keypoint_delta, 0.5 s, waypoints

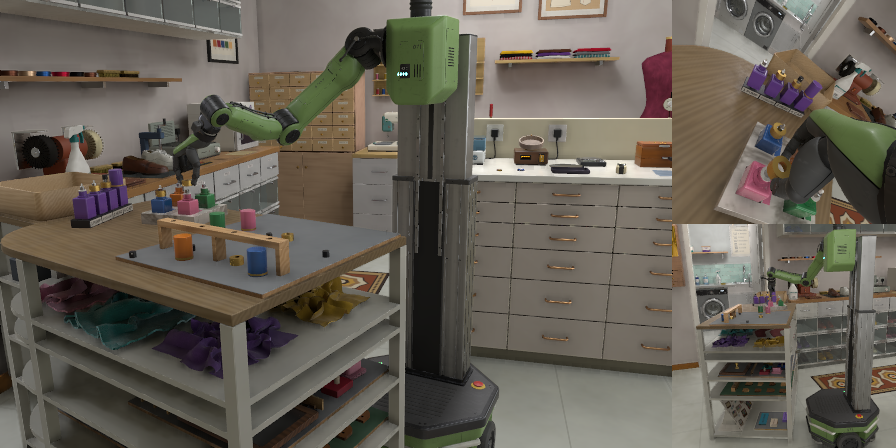R -425 255 1608, 0 100 0, -89 0 46, 14, tips 15 27 124, 15 68 125, 6 44 65, -10 42 58. Base. Camera 1260, 0 24 97, 100 2 0

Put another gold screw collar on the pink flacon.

R500514500487500504511501490t500504499i500496499m500500500r500499500 B500500500
